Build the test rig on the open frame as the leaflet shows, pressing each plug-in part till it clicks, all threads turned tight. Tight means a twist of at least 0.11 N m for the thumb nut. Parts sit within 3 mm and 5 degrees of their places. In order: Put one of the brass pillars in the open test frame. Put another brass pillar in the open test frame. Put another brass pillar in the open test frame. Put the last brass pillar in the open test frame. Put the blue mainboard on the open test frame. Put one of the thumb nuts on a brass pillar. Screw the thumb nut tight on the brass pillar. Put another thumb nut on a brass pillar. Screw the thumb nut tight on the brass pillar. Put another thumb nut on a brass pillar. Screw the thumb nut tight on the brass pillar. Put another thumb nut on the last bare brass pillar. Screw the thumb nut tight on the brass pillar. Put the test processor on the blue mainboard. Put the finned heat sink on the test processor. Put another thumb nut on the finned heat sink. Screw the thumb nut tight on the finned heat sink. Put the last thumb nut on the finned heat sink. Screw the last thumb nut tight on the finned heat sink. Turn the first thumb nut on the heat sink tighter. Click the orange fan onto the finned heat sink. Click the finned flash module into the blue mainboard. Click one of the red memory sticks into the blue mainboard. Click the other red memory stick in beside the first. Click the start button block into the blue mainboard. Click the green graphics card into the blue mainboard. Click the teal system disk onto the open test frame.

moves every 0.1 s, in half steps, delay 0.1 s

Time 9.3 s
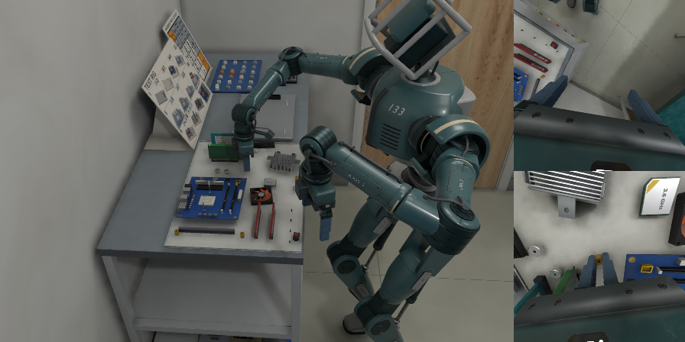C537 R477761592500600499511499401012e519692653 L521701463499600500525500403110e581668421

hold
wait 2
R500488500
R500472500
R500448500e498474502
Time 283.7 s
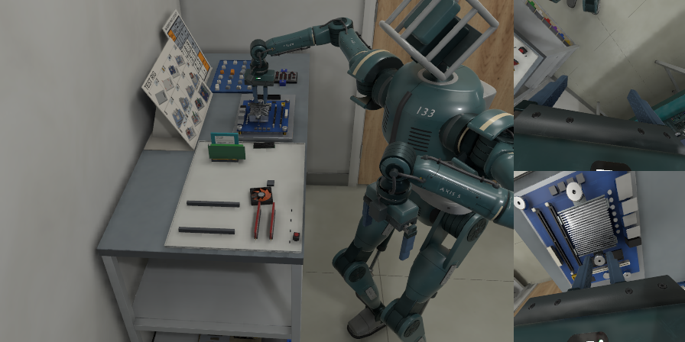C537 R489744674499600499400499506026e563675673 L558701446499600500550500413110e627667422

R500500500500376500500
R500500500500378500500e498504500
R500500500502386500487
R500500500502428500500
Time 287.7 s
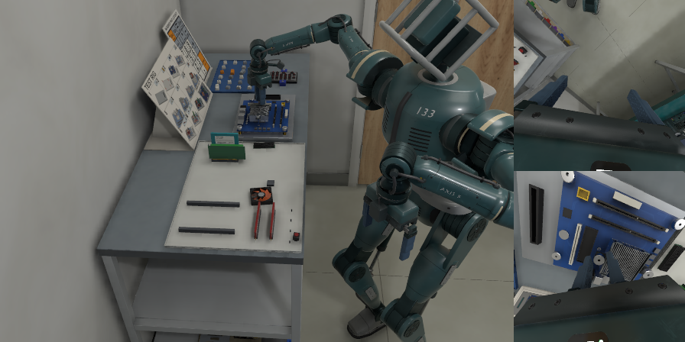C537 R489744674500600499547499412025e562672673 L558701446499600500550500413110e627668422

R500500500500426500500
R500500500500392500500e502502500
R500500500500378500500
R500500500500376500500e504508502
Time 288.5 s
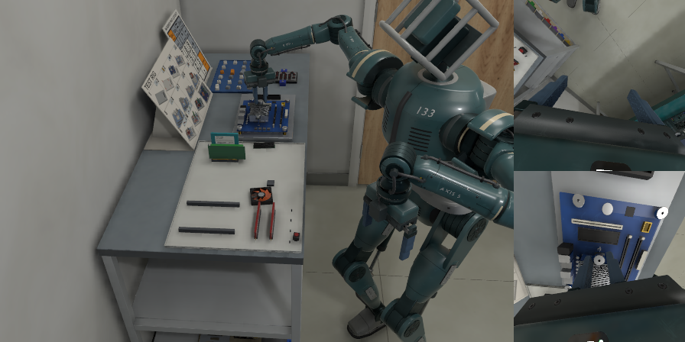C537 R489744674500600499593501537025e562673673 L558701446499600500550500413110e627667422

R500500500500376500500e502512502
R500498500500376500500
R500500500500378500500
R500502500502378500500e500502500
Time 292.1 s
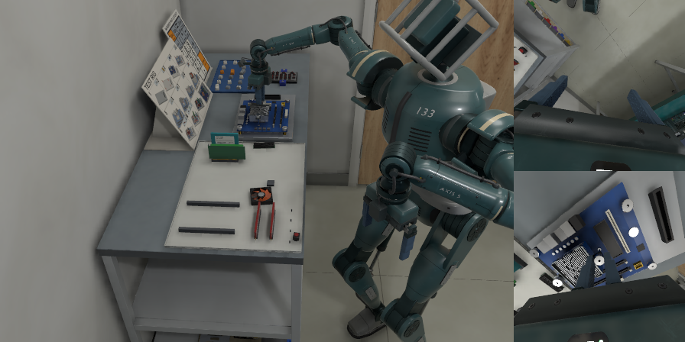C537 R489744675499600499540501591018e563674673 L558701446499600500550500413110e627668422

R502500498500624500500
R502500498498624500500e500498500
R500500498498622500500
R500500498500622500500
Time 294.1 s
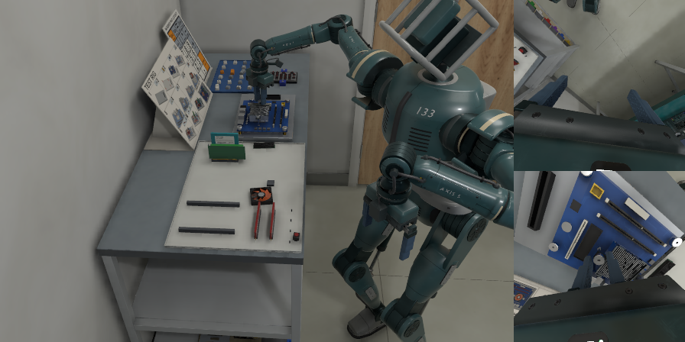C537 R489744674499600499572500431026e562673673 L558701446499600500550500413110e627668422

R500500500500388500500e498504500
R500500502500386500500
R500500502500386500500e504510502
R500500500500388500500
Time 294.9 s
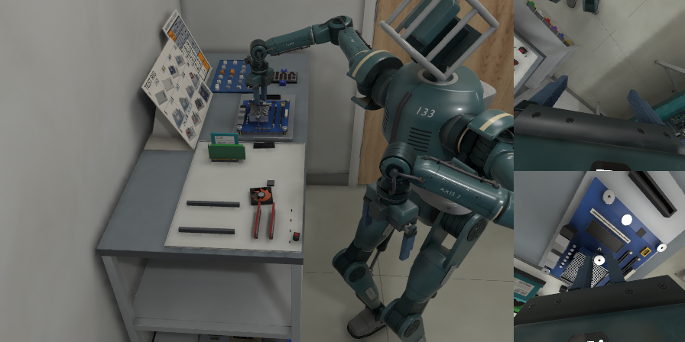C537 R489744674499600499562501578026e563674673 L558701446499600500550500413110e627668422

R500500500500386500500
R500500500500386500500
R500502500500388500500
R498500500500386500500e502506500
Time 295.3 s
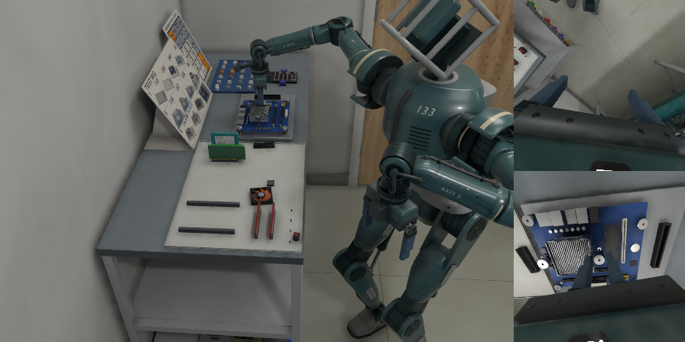C537 R489744674500600499485501599026e563674673 L558701446499600500550500413110e627667421

R500500500500386500500
R500498500500386500500
R500498500500388500500e500502500
R500500500500386500500
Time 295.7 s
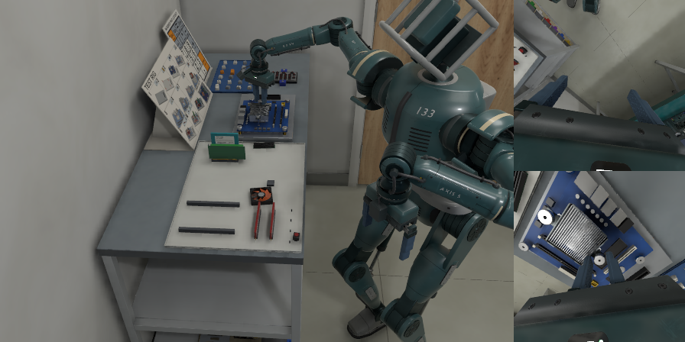C537 R489744674499600499423500564026e563675673 L558701446499600500550500413110e627668422

R500500500500386500500e504510502
R502500500500386500500
R500500500500388500500
R500502500502386500500
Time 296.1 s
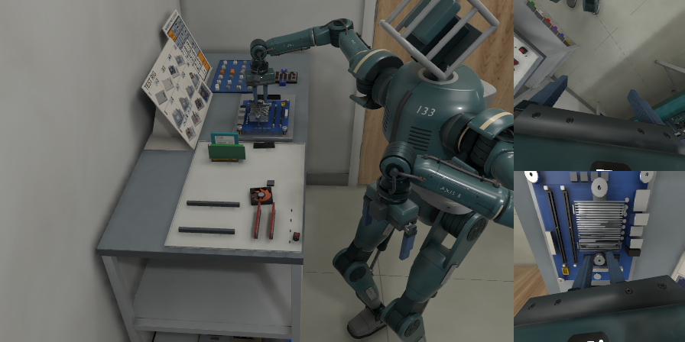C537 R489744674499600499403499475026e563676674 L558701446499600500550500413110e627667422

R498500500500386500500e500506500
R500500500500386500500
R500500500500412500487
R500500500500456500500
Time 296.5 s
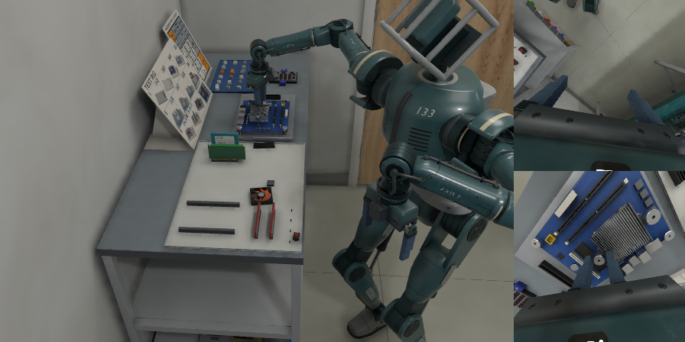C537 R489744674499600499451499413026e563676674 L558701446499600500550500413110e627668422

R500500500
hold
R500500500500526500500
R500500500500574500500e498502500
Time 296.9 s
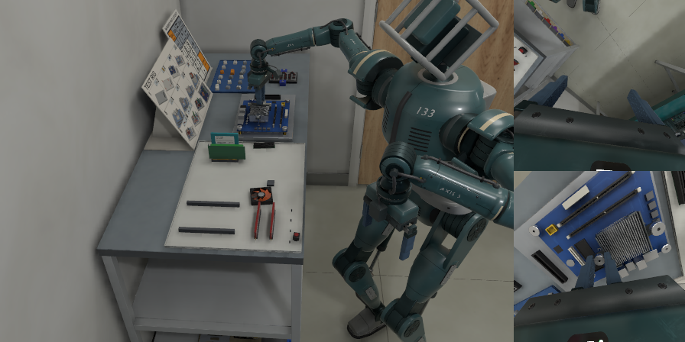C537 R489744674499600499459499409018e563676674 L558701446499600500550500413110e627667422

R500500500500610500490
R500500500500622500500e498502500
R500500500500622500500
R500500500500622500500
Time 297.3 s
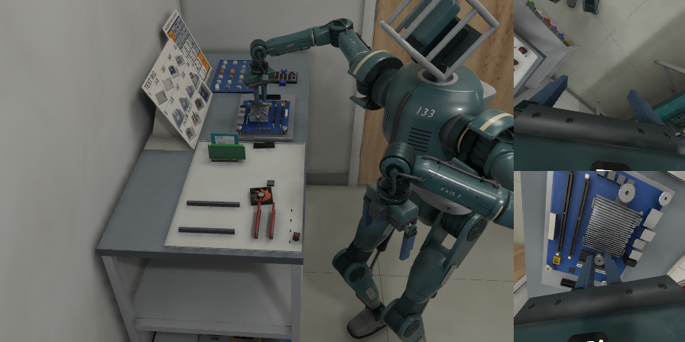C537 R489744674499600499407499463018e563676673 L558701446499600500550500413110e627668422

R500500500500624500500e502498500
R500500500500624500500
R500500500500622500500
R500500500500622500500e500500500
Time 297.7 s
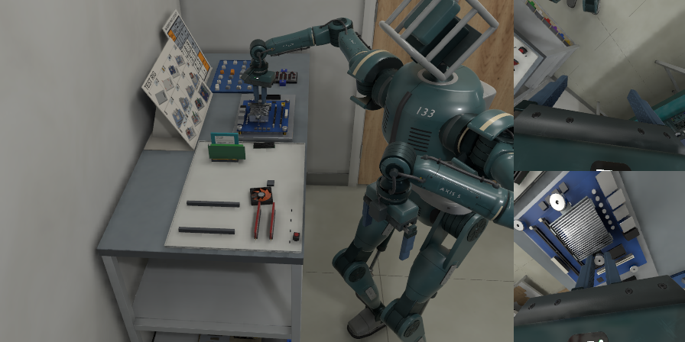C537 R489744674500600499408500540018e563675673 L558701446499600500550500413110e627668422

R500500500500624500500
R500500500500624502500
R500500500500624502500e502494500
R502500500500622500500
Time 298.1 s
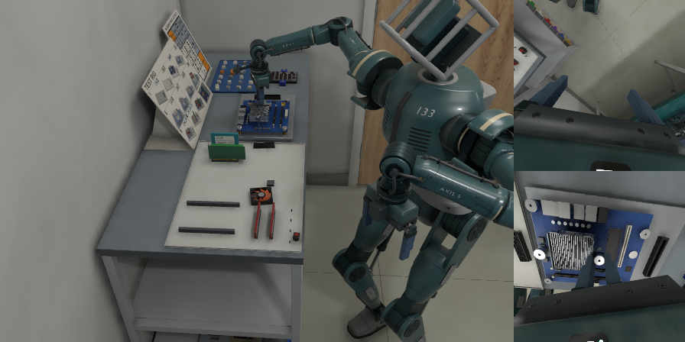C537 R489744674499600499486501599018e563674673 L558701446499600500550500413110e627667422

R502500500500622500500e500500500
R502500500500622500500
R500500498498622500500
R500500498498624500500e502498500
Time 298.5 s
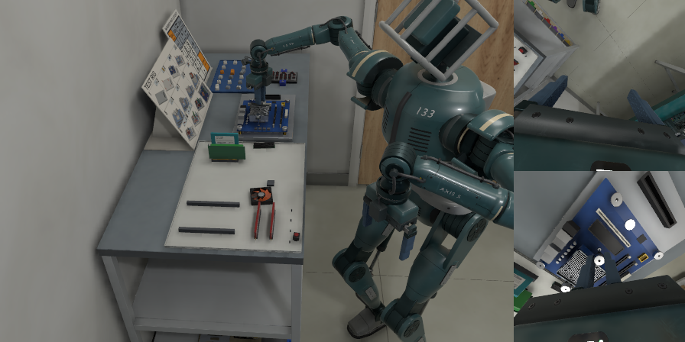C537 R489744675499600499568501573018e563674673 L558701446499600500550500413110e627668422

R500500498500624500500
R500498498500624500500
R500498498500622502500e500498500
R500498498500622502500
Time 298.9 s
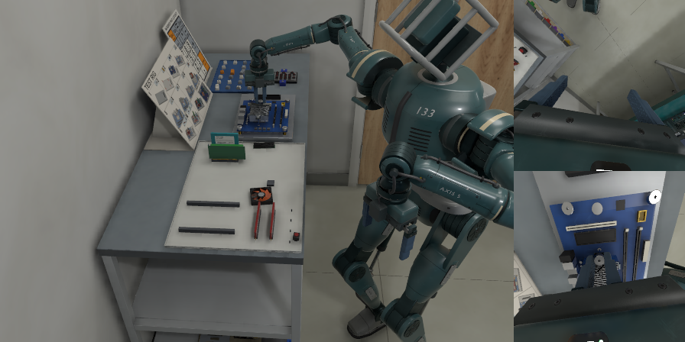C537 R489745675500600499600500492018e562673673 L558701446499600500550500413110e627668422

R500498498498624502500
R500498498498624502500e500496500
R500498498500596500500
R500498498500548500500
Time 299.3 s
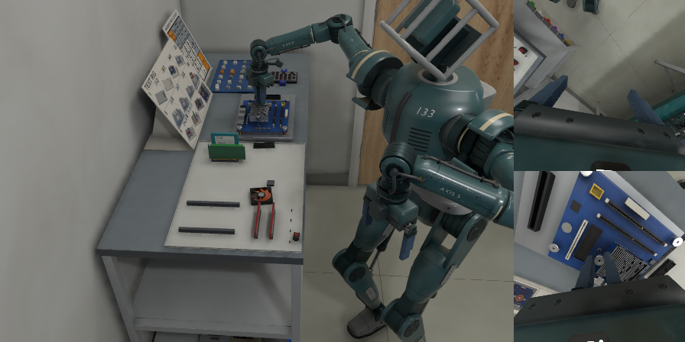C537 R489745675499600499557500418018e562672673 L558701446499600500550500413110e627668422

hold
hold
hold
R500498498500498500510
R500498498500498500508
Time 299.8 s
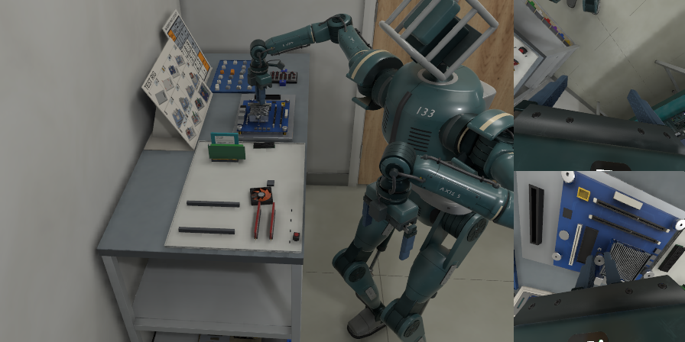C537 R489745675500600499547500412018e562672673 L558701446499600500550500413110e627668422

hold
R500500502
R500500502500474500500
R500500502500426500500e504508502
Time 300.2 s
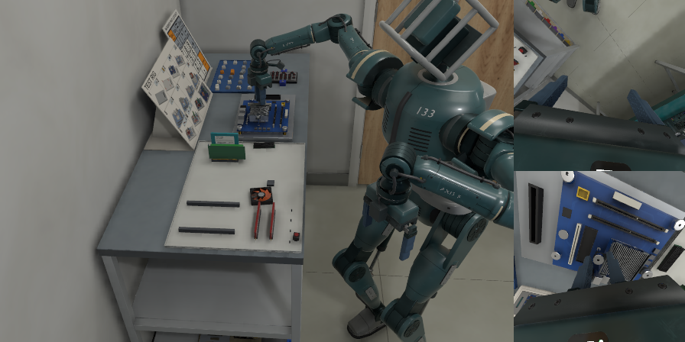C537 R489744674500600499547499412026e562672673 L558701446499600500550500413110e627668422

R500500500500390500500
R500502500500378500500
R500502500500378500500e500504500
R500500500500378500500
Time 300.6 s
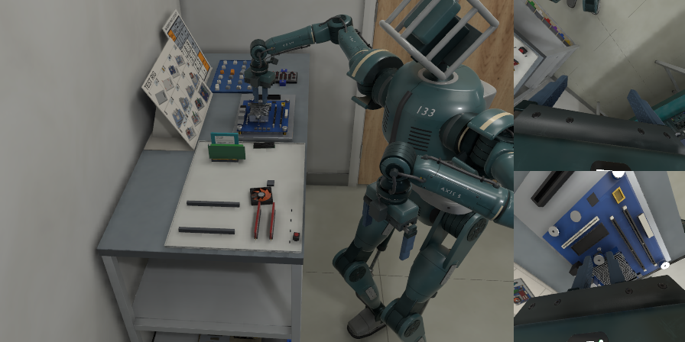C537 R489744674500600499592500462026e562672673 L558701446499600500550500413110e627667421

R500498500500378500500
R500498500500376500500e504508502
R500500500500376500500
R500502500500378500500
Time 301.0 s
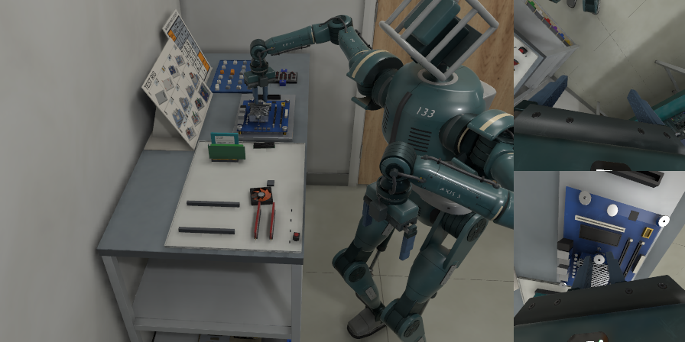C537 R489744674500600499587501548026e563674673 L558701446499600500550500413110e627667422

R500502500502378500500e500504500
R498498500500378500500
R500498500500376500500
R500500500500378500500e500502500
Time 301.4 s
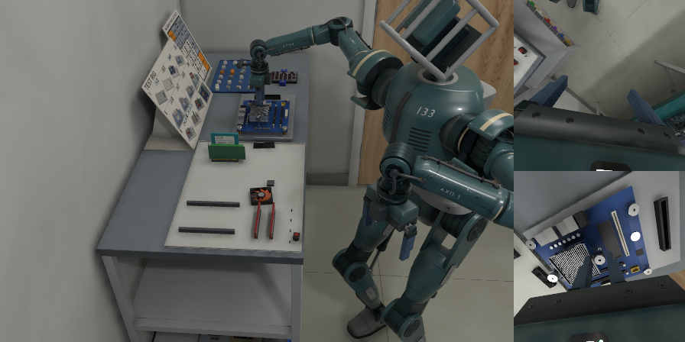C537 R489744674500600499517501599026e563675673 L558701446499600500550500413110e627668422

R500500500500376500500
R500500500500376500500e504510502
R500500500500378500500
R500502500500378500500
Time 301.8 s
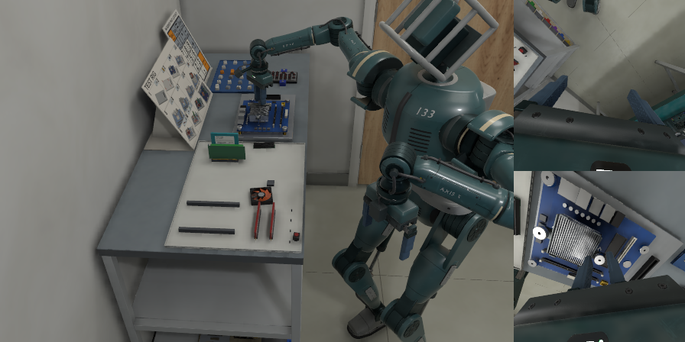C537 R489744674500600499442500581026e563675673 L558701446499600500550500413110e627668422

R502502500500376500500e498502500
R500500500500376500500
R500498500500378500500e500504500
R500500500500378500500
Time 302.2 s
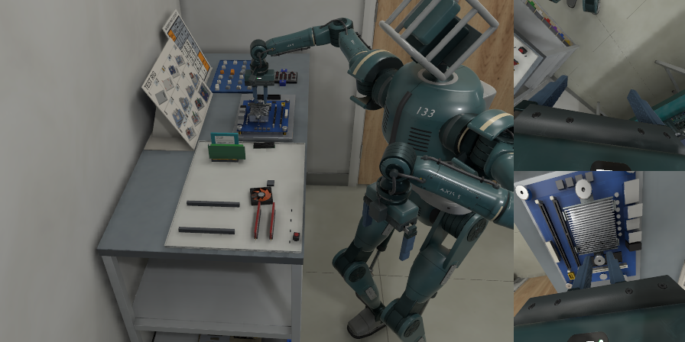C537 R489744674499600499400499494026e563676673 L558701446499600500550500413110e627668422

R500500500500378500500e498504500
R500500500500376500500
R500500500500404500486e498504500
R500500500502452500500
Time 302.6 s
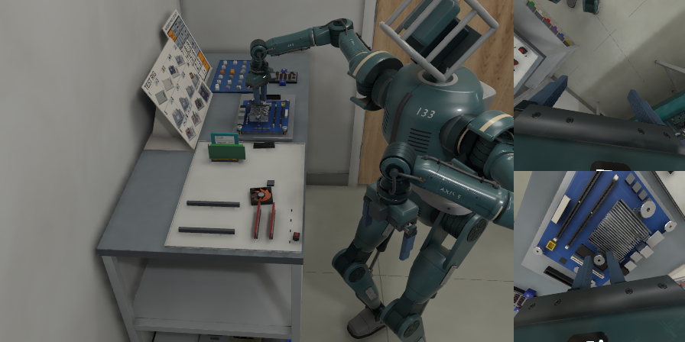C537 R489744674499600499442499418026e563676673 L558701446499600500550500413110e627668422

hold
R500500500500498500500
R500500500500526500500
R500500500500576500500e498500500
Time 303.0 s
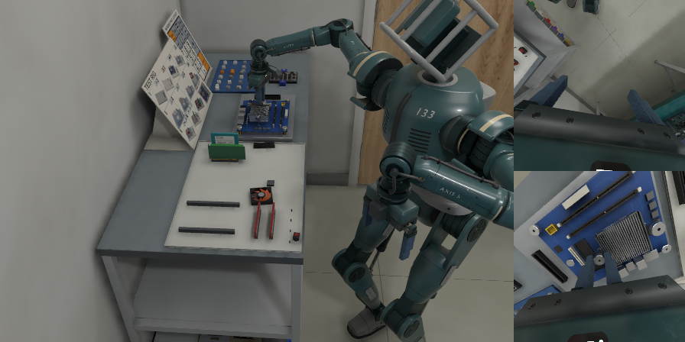C537 R489744674499600499461499408019e563676673 L558701446499600500550500413110e627668422

R500500500500610500490
R500500500500620500500e498498500
R500500500500622500500
R500500500500624500500e498502500
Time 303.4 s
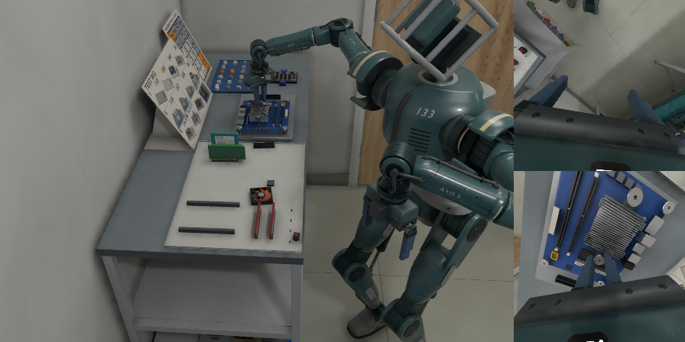C537 R489744674499600499417499444019e563676673 L558701446499600500550500413110e627668422

R500500500500622500500
R500500500500624502500
R500500500500622502500e500496500
R500500500498622500500
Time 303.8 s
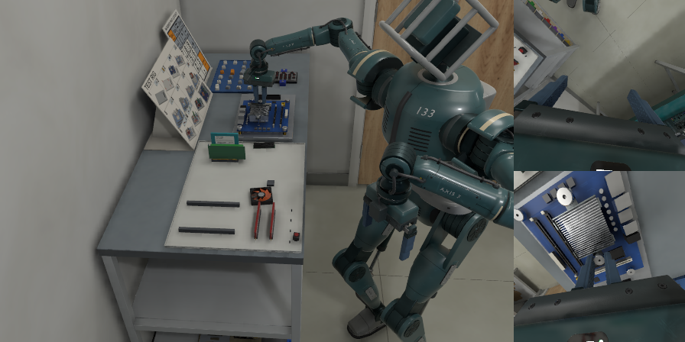C537 R489744674500600499404500529018e563675673 L558701446499600500550500413110e627668422

R500500500500624502500e500498500
R500500500500624502500
R500500500500624500500e502500500
R500500500500622500500
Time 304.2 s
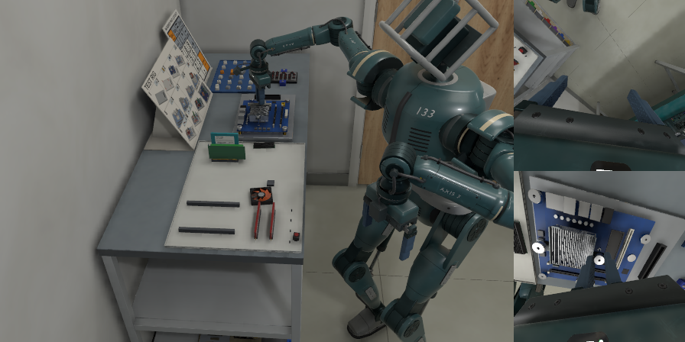C537 R489744674499600499474501597018e563674673 L558701446499600500550500413110e627668422

R500500500500622500500
R500500500500622500500e500498500
R500500500500624500500
R500498498500624500500
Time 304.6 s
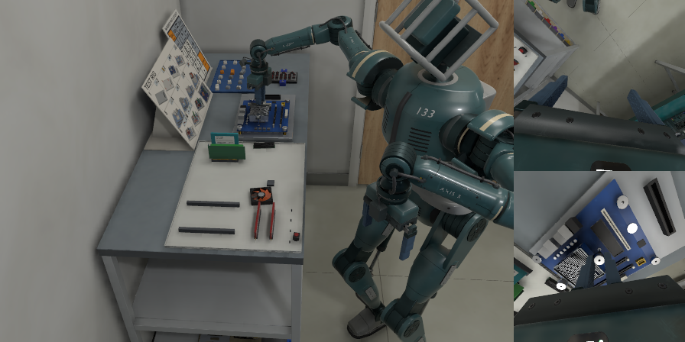C537 R489744675500600499559501581018e563674673 L558701446499600500550500413110e627668422

R500498498500622500500e502498500
R500498498500622500500
R500498498500624502500
R500498498500622502500e502496500
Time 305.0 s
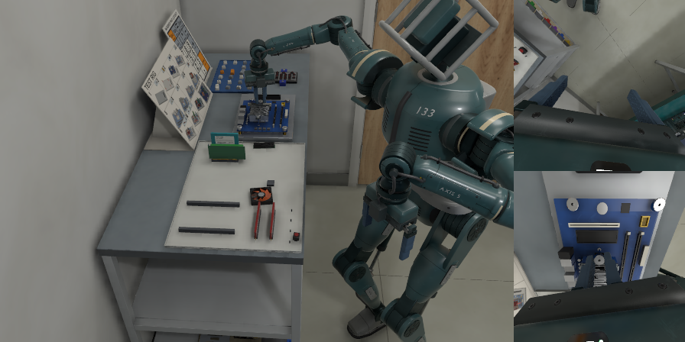C537 R489745675500600499600500503018e562673673 L558701446499600500550500413110e627667422

R500498498500622500500
R500498498500622500500
R500498498500596502500e500496500
R500498500500548502500
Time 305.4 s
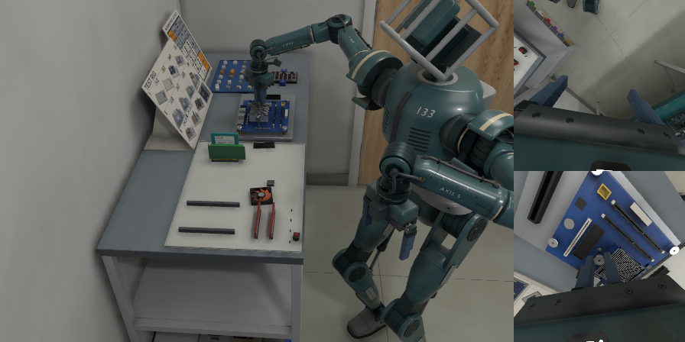C537 R489745675500600499565500424018e562672673 L558701446499600500550500413110e627668422

R500498500500514500500
hold
hold
R500498498500500500510
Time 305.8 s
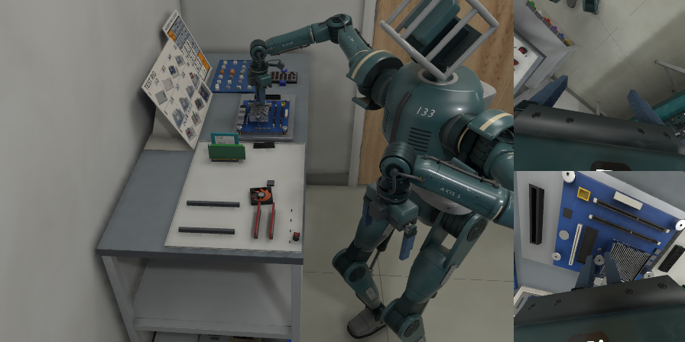C537 R489745675500600499547499412018e562672673 L558701446499600500550500413110e627668422

R500498498500500500507
hold
hold
R500502502500474500500
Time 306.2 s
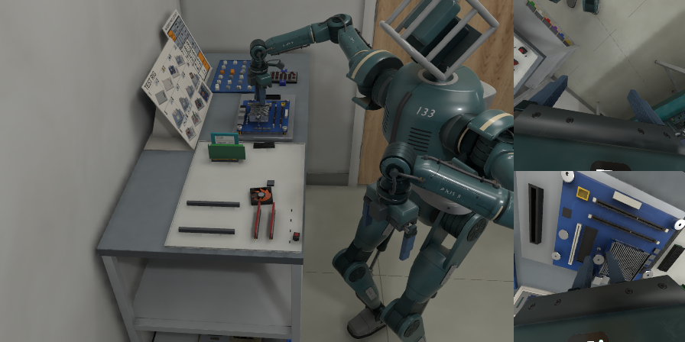C537 R489744674500600499547499412025e562672673 L558701446499600500550500413110e627668422

R500500502500428500500
R500500500500394500500e504510502
R500500500500382500500
R500500500500380500500
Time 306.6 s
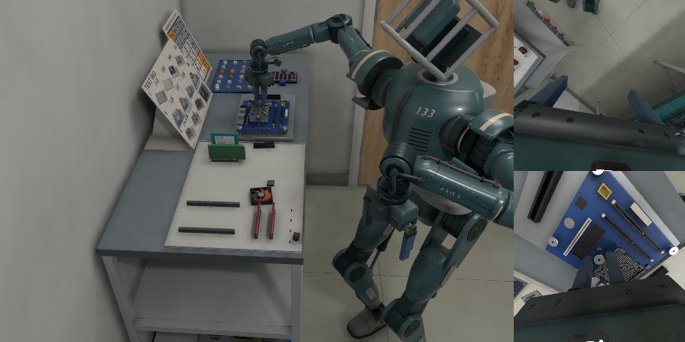C537 R489744674500600499581500441025e562673673 L558701446499600500550500413110e627667422

R500500500500380500500e500502500
R500500500500380500500
R500500500500382500500e502504500
R500500500500380500500
